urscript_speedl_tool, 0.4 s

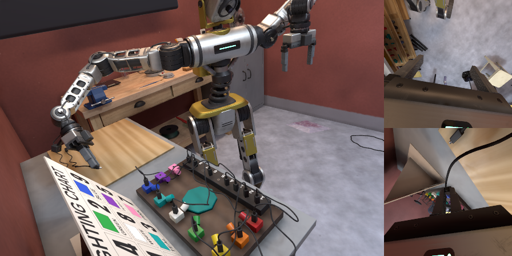R -402 420 631, 51 71 -48, -9 60 79, 11. L 377 264 908, 0 100 0, 93 0 36, 110. Base. Camera 524, -7 47 88, 99 15 0

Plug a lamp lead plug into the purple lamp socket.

speedl(in_tool([-0.080, -0.048, 0.009, -0.03, -0.11, -1.51]), a=5) # right
rq_move(255) # right
speedl(in_tool([0.000, 0.000, 0.000, 0.00, 0.00, 0.00]), a=5) # left
rq_move(0) # left
set_base([0.000, 0.000, 0.000])
